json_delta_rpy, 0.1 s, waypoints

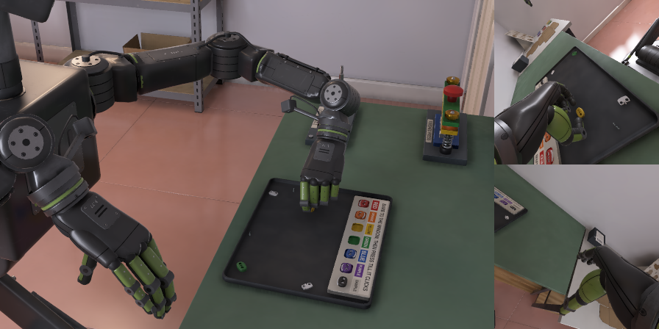R 384 -273 211, 0 0 -100, 100 0 0, 96, tips 15 -12 123, 21 106 124, 4 106 125, -13 107 122, -28 104 102. L 498 262 12, 1 -3 -100, 4 100 -3, 15, tips 17 -25 107, 17 -68 108, 6 -43 74, -10 -40 66, -21 -39 59. Base. Camera 745 -843 789, -28 81 -52, 94 33 0

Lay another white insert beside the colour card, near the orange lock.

{"right": {"position": {"x": 0.1, "y": -0.5, "z": 0.3}, "rotation": {"roll": 0.1, "pitch": 0.2, "yaw": 0.0}}, "left": {"position": {"x": -22.2, "y": 2.8, "z": 10.0}, "rotation": {"roll": 0.0, "pitch": 0.0, "yaw": 0.5}, "grip": 0.11, "thumb": {"thumb_x": 1.0, "thumb_y": -5.0, "thumb_z": 0.0}, "index": {"index_x": 1.0, "index_y": 5.0, "index_z": 0.0}, "middle": {"middle_x": 0.0, "middle_y": 0.1, "middle_z": -0.4}, "ring": {"ring_x": 0.0, "ring_y": 0.1, "ring_z": -0.1}, "little": {"little_x": 0.1, "little_y": 0.3, "little_z": 0.2}}, "base": {"forward": -0.3, "left": -0.4, "turn_left": 0.0}}
